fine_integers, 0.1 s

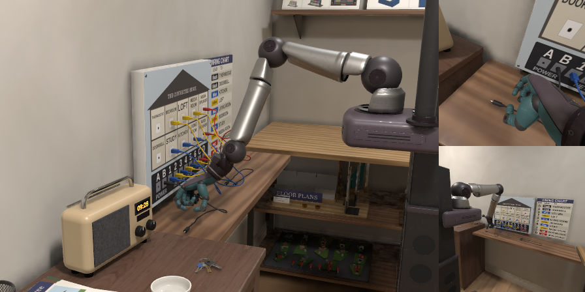R 591 200 50, -1 40 -92, 100 4 0, 12, tips 18 28 106, 18 66 107, 6 43 74, -10 40 66, -21 40 59. Base. Camera 32 1565 624, 31 -92 -24, -95 -32 1
59063,19984,5010,-19581,-20329,-4066,1192,1759,2790,10624,1776,6639,10720,619,4325,7385,-994,3990,6603,-2114,3953,5906,0,0,0

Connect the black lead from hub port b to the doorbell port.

59061,20303,4770,-19540,-20361,-4051,1205,1756,2773,10625,1776,6642,10715,618,4412,7315,-1000,3981,6602,-2087,3957,5913,7,4,0
